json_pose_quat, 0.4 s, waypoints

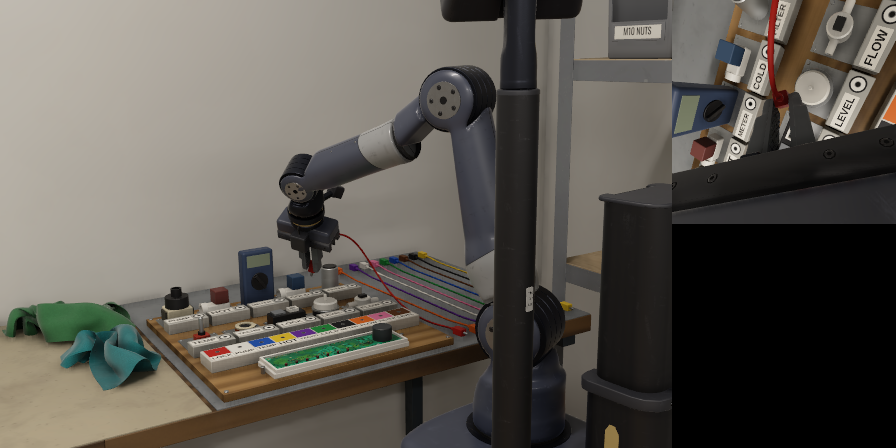R 539 67 128, 40 -33 -86, -84 -51 -20, 13. Base. Camera -724 911 547, 79 -57 -22, -59 -81 -3
{"arm": {"position": [0.539, 0.067, 0.128], "rotation": [0.038, 0.826, -0.496, 0.266], "gripper": 0.013}, "base": [0.000, 0.000, 0.000]}

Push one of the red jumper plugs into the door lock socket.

{"arm": {"position": [0.481, 0.112, 0.104], "rotation": [0.117, 0.876, -0.378, 0.277], "gripper": 0.000}}
